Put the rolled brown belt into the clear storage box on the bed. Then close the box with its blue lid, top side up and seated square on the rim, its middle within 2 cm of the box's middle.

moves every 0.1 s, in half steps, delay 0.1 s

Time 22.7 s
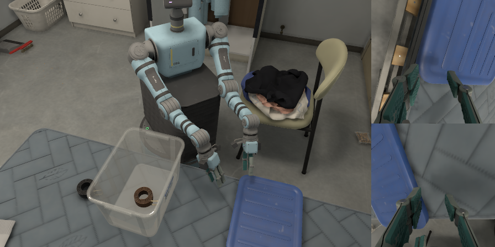C546 R530781429532591474429541557042e480735495 L571788447502587450503450413050e551739533

hold
L500522500
L502542501500498500500
L503544499
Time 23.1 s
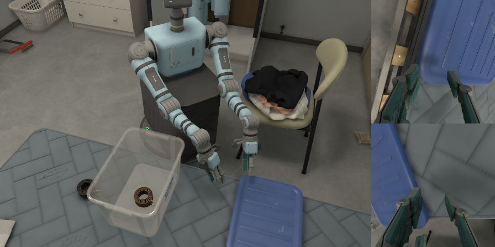C546 R530781429532591474429541557042e480735495 L571790447502587450503450413050e551738533

L500540500
L500532500
L500524500
L500512500
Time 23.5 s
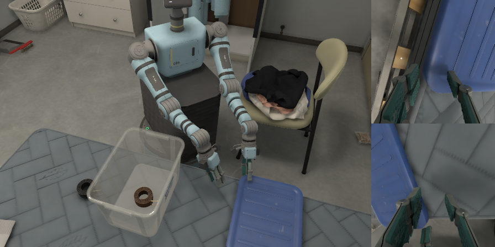C546 R530781429532591474429541558042e480735495 L571799447502587450504450413050e553737532

hold
hold
L499500502500500500460
L500500500500500500460
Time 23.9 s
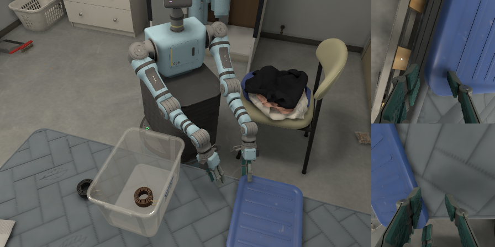C546 R530781429532591474429541557042e480735495 L571801447502587450504450414050e553736532

L500500500500500500460
L499504504502500501463
hold
hold
